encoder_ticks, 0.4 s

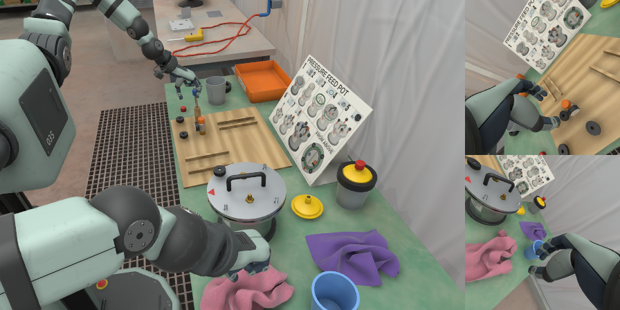R joints 151 70 27 117 42 -3 -71, 469 -312 259, 0 0 -100, 91 42 0, 22, tips 13 22 105, 20 56 105, 5 56 105, -8 34 56. L joints 170 54 -31 124 8 14 -52, 398 433 186, -2 0 -100, -99 -14 2, 44, tips 13 -11 104, 20 -68 105, 5 -68 105, -9 -34 55. Torso joints 811. Camera 428 -577 719, 9 77 -63, 99 -14 -3
3763,2839,2350,3384,2525,2013,1241,22,13,22,105,20,56,105,5,56,105,-8,34,56,3977,2661,1691,3457,2143,2205,1459,44,13,-11,104,20,-68,105,5,-68,105,-9,-34,55,811

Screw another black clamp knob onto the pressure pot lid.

3762,2838,2350,3384,2524,2014,1240,22,13,21,105,20,56,105,5,56,105,-9,34,56,3886,2630,1458,3314,1807,2035,1318,45,13,-10,104,20,-68,105,5,-68,106,-9,-34,55,811
